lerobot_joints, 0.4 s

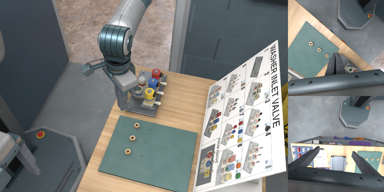R joints 101 56 -81 124 -74 101 -109, 475 -278 238, 0 0 -100, 0 100 0, 128. L joints 85 33 -86 117 -94 93 -42, 525 118 89, 1 0 -100, -82 58 -1, 3. Torso joints 713. Camera 777 -346 776, -23 59 -78, 93 36 0
{"right_j1.pos": 101.0, "right_j2.pos": 55.9, "right_j3.pos": -80.8, "right_j4.pos": 124.3, "right_j5.pos": -74.5, "right_j6.pos": 101.4, "right_j7.pos": -109.5, "right_grip.pos": 100, "left_j1.pos": 84.8, "left_j2.pos": 33.4, "left_j3.pos": -86.4, "left_j4.pos": 116.6, "left_j5.pos": -94.3, "left_j6.pos": 92.6, "left_j7.pos": -42.4, "left_grip.pos": 2, "t1.pos": 712.6}

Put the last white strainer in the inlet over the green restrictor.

{"right_j1.pos": 101.5, "right_j2.pos": 55.7, "right_j3.pos": -80.6, "right_j4.pos": 123.9, "right_j5.pos": -73.9, "right_j6.pos": 101.8, "right_j7.pos": -109.5, "right_grip.pos": 100, "left_j1.pos": 88.7, "left_j2.pos": 45.3, "left_j3.pos": -85.3, "left_j4.pos": 117.6, "left_j5.pos": -89.3, "left_j6.pos": 93.8, "left_j7.pos": -17.4, "left_grip.pos": 0, "t1.pos": 707.0}
